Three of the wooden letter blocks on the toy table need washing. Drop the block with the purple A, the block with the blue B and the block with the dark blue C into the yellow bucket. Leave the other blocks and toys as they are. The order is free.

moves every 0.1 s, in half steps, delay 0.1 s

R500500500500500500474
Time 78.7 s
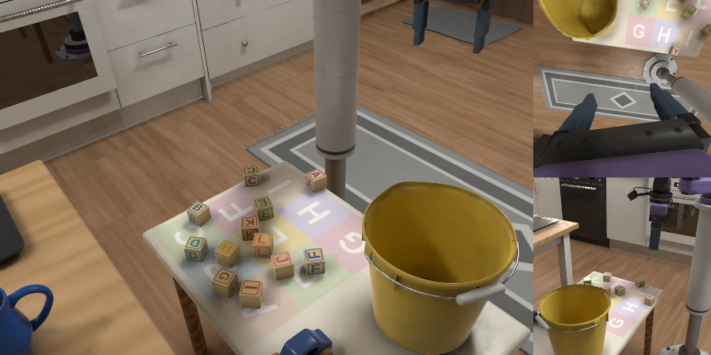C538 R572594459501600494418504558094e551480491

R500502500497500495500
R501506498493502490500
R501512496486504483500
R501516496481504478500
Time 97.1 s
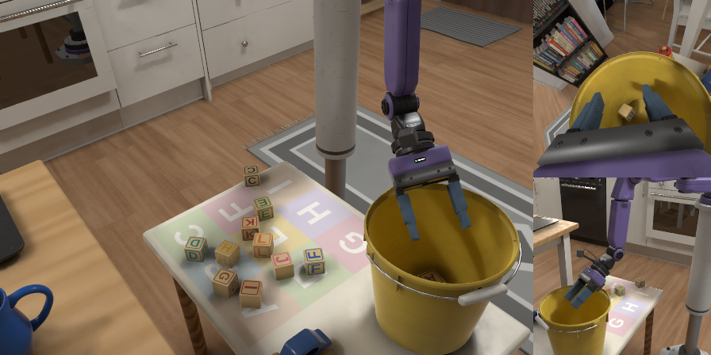C538 R557641391516559421403522497068e543542451

R477466529495516503500
R464456546495522503500
R450456558496528505500
R440468570496534505500
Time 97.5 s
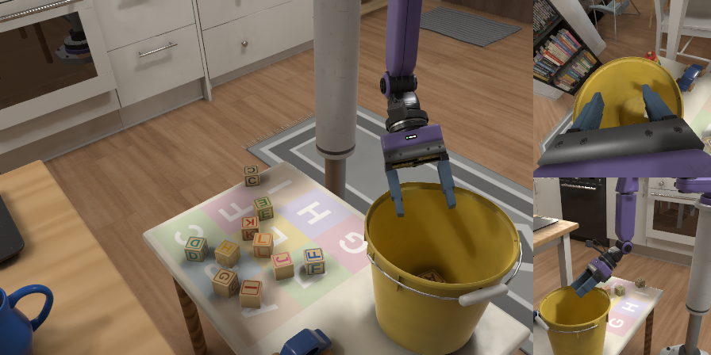C538 R550634399504557418403521509068e545536452

R435484579499536504500
R430502582501536502500
R430518582504536501500
R430530584506534502500
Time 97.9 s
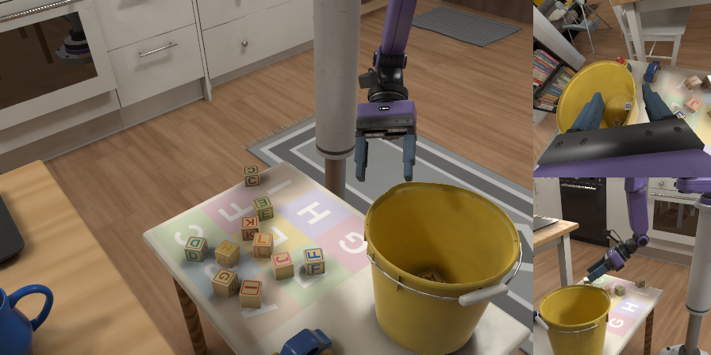C538 R536632417481557420408518535068e550532454

R432536582506530502500
R435542581506530500500
R435546579506530500500
R435546579506528500500
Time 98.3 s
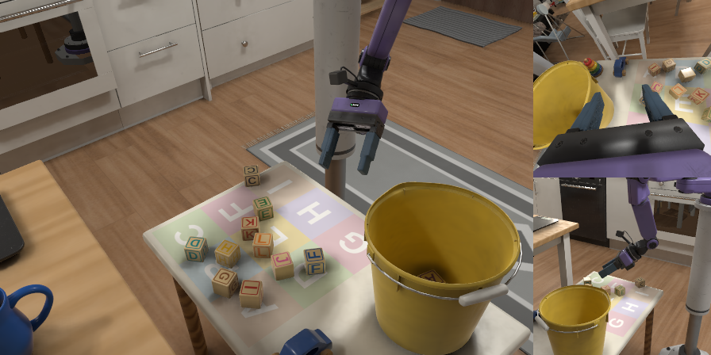C538 R521640435463560429419516556068e551541453

R437546579508526500500
R440548578509526498500
R440548578509526498500
R441548581509524498500
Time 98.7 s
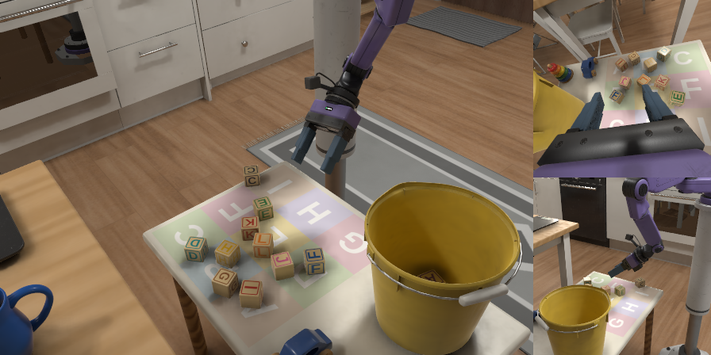C538 R507650453450564441432513572068e548554453

R443548581509526496500
R443550581510526493500
R445550582510526493500
R447552582511526491500
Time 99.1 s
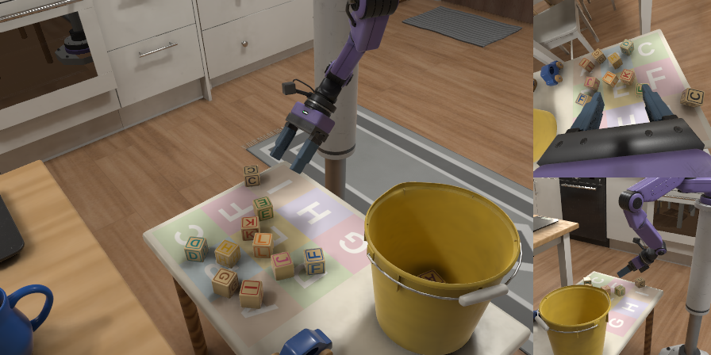C538 R494661471443570457448509585068e538567454

R450552583514526489500
R452554584514528487500
R455554581513530485500
R460548572511526483500
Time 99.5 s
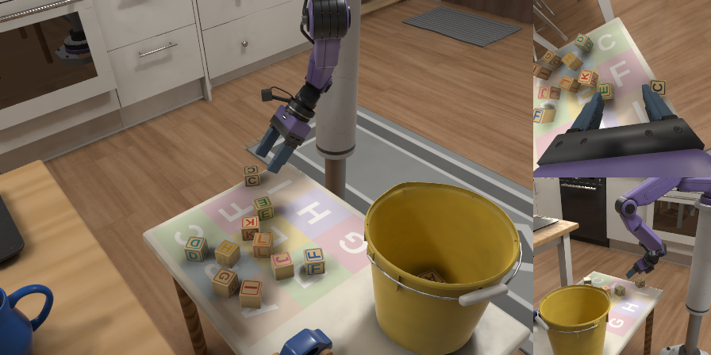C538 R484673490442578476468505594068e519577459

R467540561511522484500
R478530548510518488500
R486520533507512490500
R493510517
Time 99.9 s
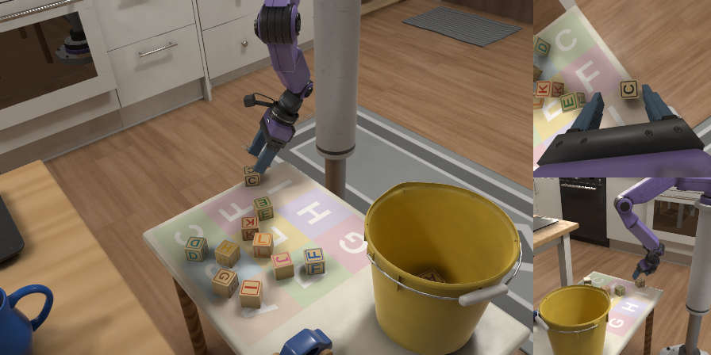C538 R477682503449586492484500599068e495580467

hold
hold
R491520502500504494500
R482540503501508488500
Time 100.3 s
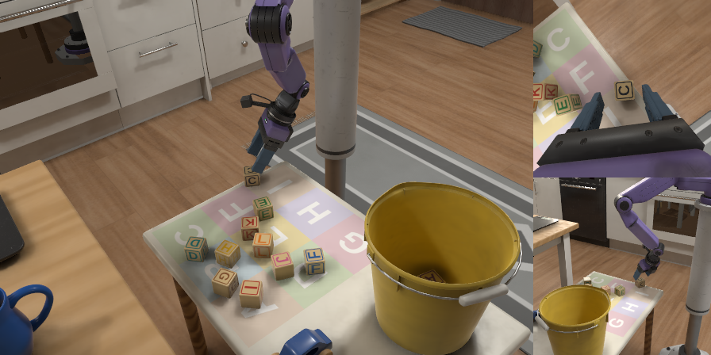C538 R476684504451587493485500599068e492581469

R480546503501510488500
R483542501501508488500
R487532502e480508525
R490522499499502498500e504508516
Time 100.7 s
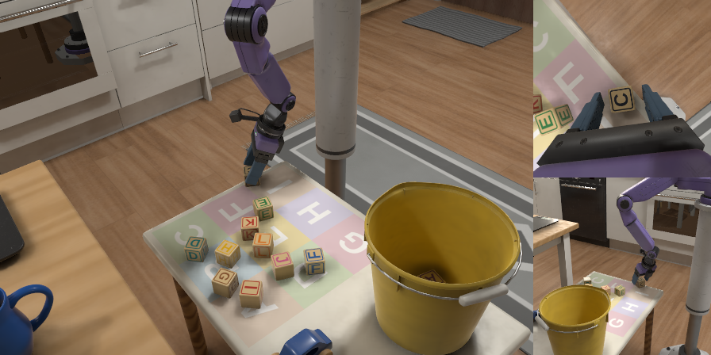C538 R472693504458590496491500600068e483583475

R496512499e508504509
hold
R500500500
R500500500500500500460
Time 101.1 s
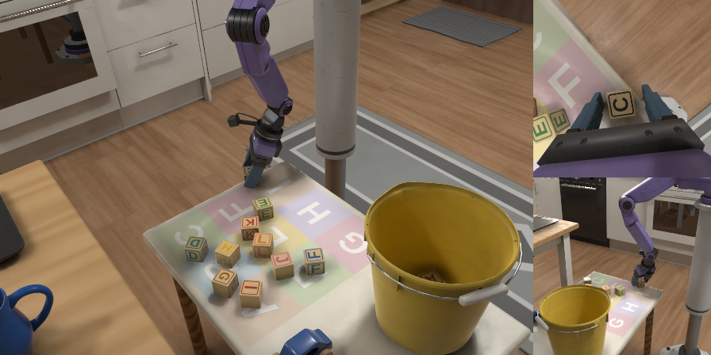C538 R472695504458591496492501600068e484584477

hold
hold
hold
hold
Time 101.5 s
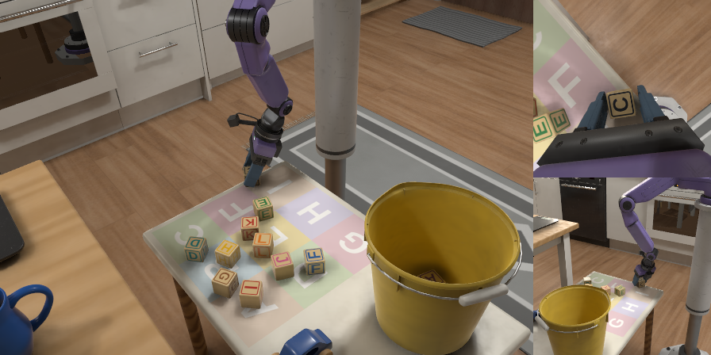C538 R472695504458591496492501600043e484584477

hold
hold
hold
R500490492498496506500
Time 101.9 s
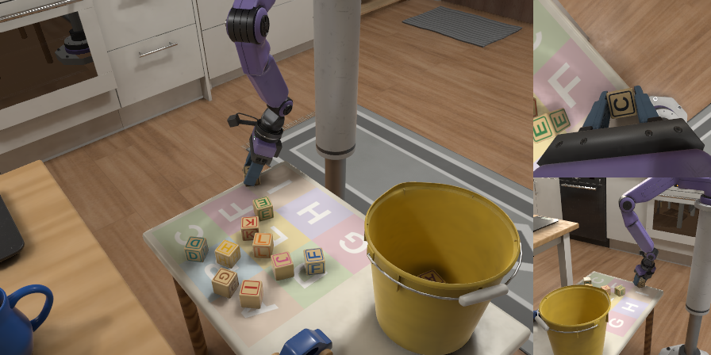C538 R472695504458591496492501600043e484584477

R503476484497490512500
R507464475495484515500
R511456464494480519500
R517448451492476521500
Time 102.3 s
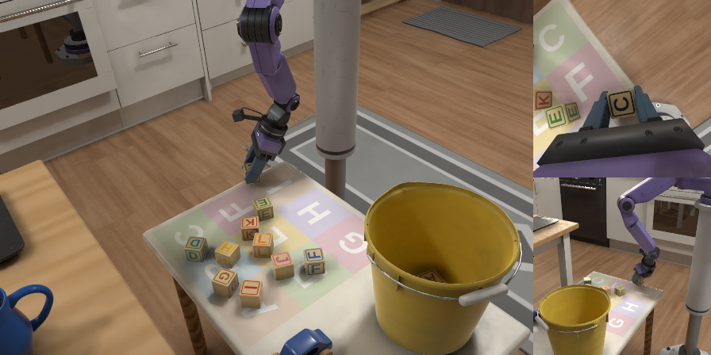C538 R473689500450586489482502598043e490582473

R524440440488474519500
R531438430486474519500
R535438423487472517500
R540440420487472515500
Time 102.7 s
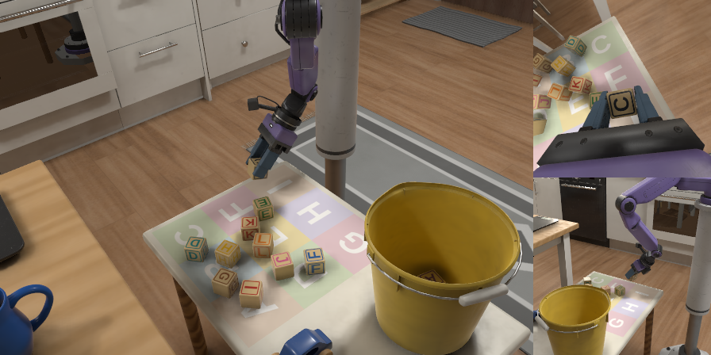C538 R478676486442576471463507592043e508578464

R545442419488474511500
R547442418489476509500
R551444419490476507500
R552446422490476505500
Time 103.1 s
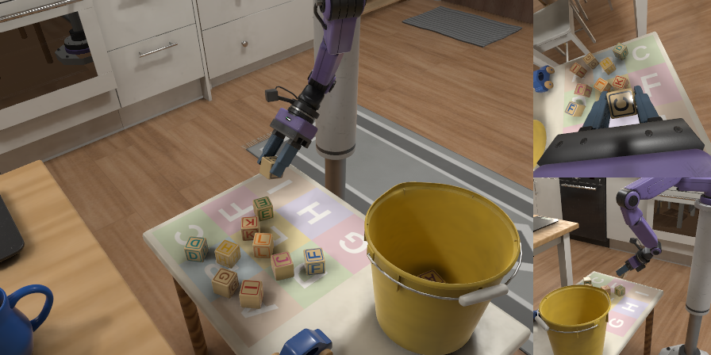C538 R488662467444569454444510582043e525568458

R554446424491476504500
R556444425491476502500
R557444425491476502500
R559444426492476500500
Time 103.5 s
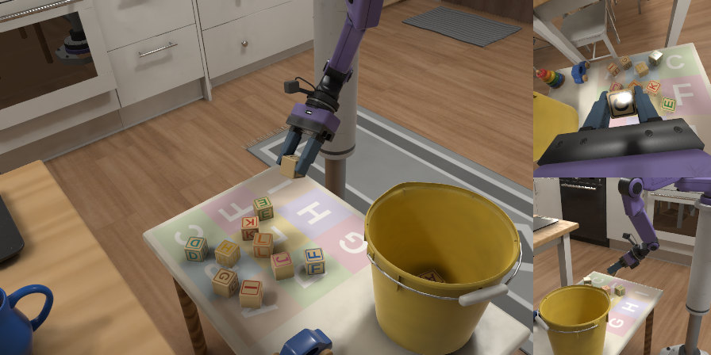C538 R502648448453563438428514568043e537552455

R559446426492474500500
R561446428492474500500
R563446429492474500500
R565450427494472500500
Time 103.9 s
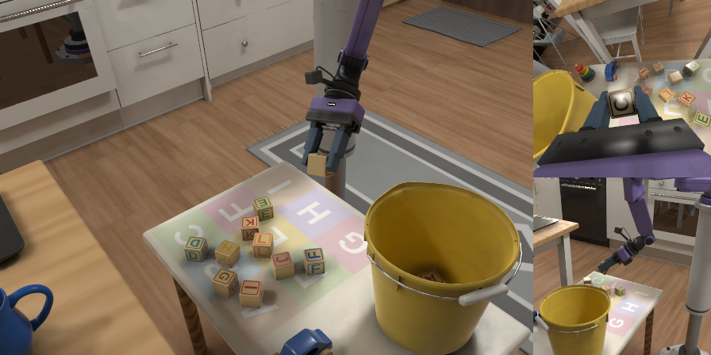C538 R516636432467559427416518552043e541538455

R568456426494470500500
R570466425494470498500
R573476423497468497500
R574490424497468497500
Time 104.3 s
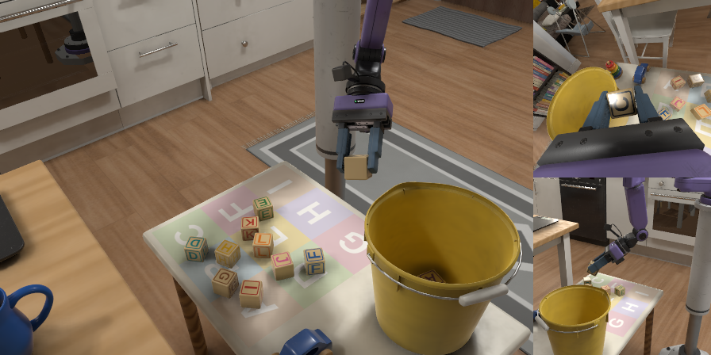C538 R529629417483557419408520533043e542530455

R578506427499468498500
R578526433501470498500
R575540437502472499500
R566548446505476497500
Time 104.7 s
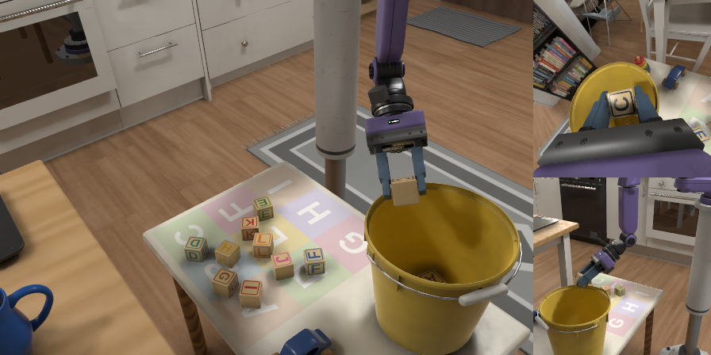C538 R548633399505557418403521508043e543534454

R554548458505480497500
R538540470502484499500
R525528480502490499500
R511516491502496499500
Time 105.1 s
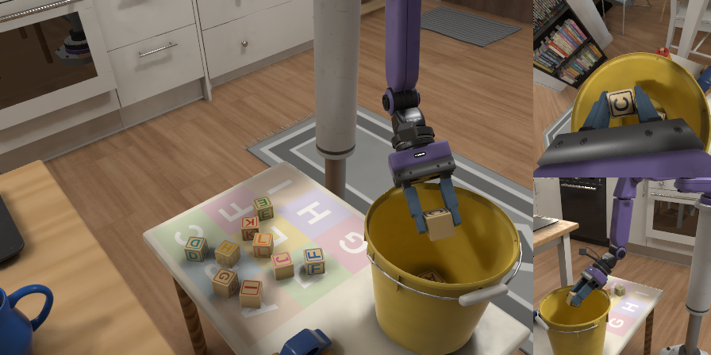C538 R558641391516559421403522497043e543543452

hold
hold
hold
R500500500500500500525
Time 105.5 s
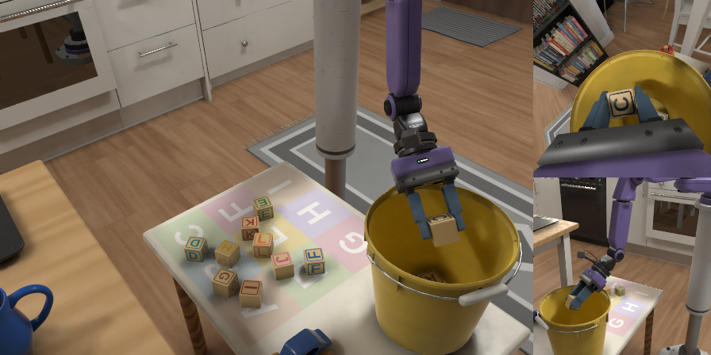C538 R558642391517559421403522496043e543543452

hold
hold
hold
hold
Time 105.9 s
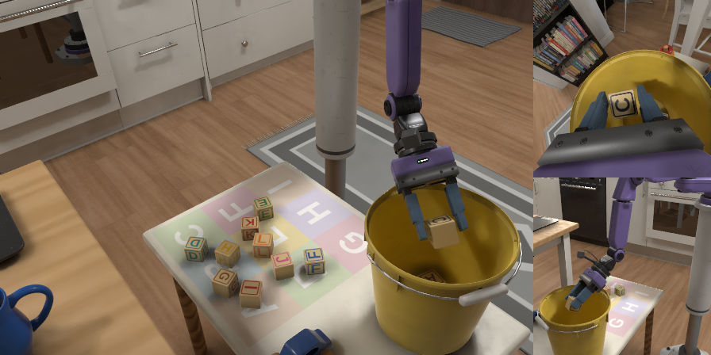C538 R558642391517559421403522496066e543543452

hold
R498490506
R497472518
R493454529500500500526
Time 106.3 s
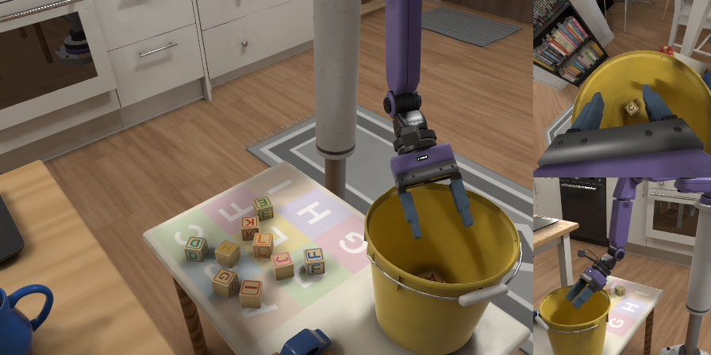C538 R558640392517559421403522496068e543542452

R491438539
R491432543
R492434541498500499500
R492444533
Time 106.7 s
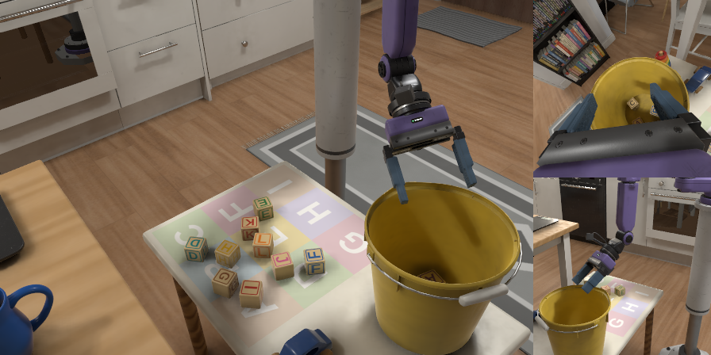C538 R556627401517559421403522496094e543528455

R495458526
R495474515
R498490506
hold
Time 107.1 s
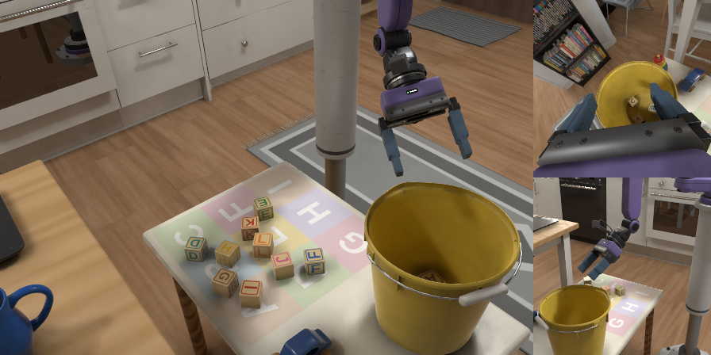C538 R555618406517558421403523496094e543518459

hold
hold
hold
hold
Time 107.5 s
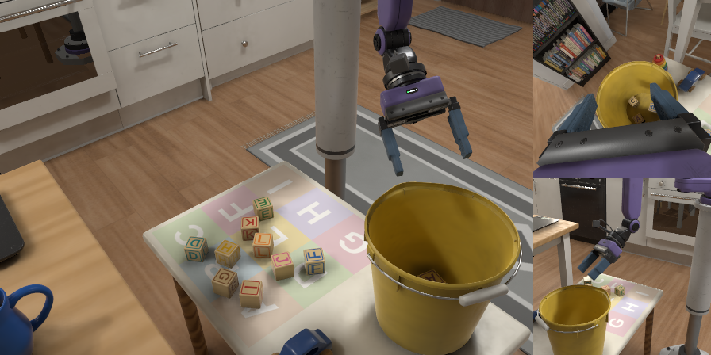C538 R555619406517558421403523496094e543518459

hold
hold
hold
hold
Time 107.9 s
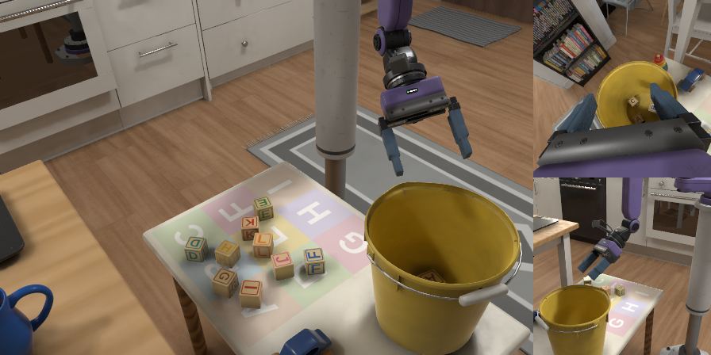C538 R555619406517558421403523496094e543518459

hold
hold
hold
hold
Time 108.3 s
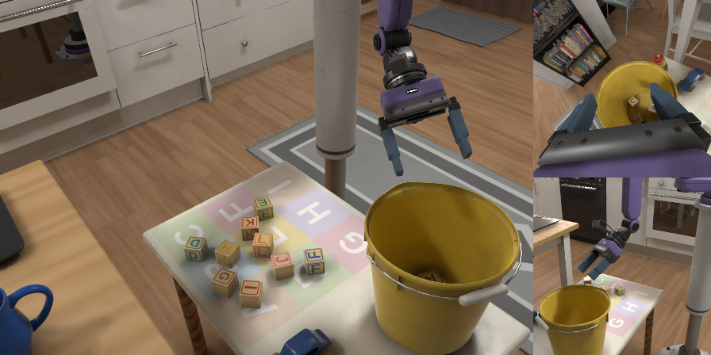C538 R555619406517558421403523496094e543518459

hold
hold
hold
hold
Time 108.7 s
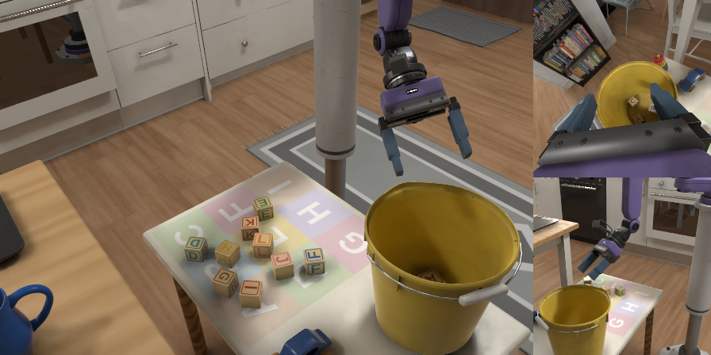C538 R555619406517558421403523496094e543518459

done
